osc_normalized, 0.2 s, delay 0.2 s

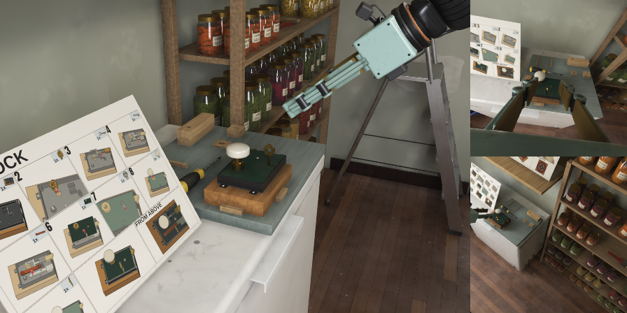R 843 535 245, 76 1 -65, 1 -100 0, 60. Camera 592 1430 559, 37 -82 -43, -91 -41 0

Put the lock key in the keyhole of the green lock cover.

[0.003, -0.004, 0.004, 0.000, 0.000, 0.000, 0.32]
